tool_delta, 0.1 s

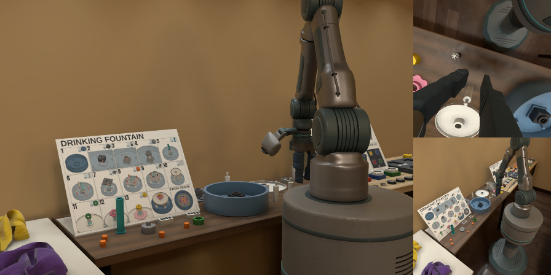R 326 384 1587, -1 100 -1, -84 -1 -55, 29. Base. Camera 470, 0 14 99, 100 1 0

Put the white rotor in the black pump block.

R514458511501499500500 B500500500
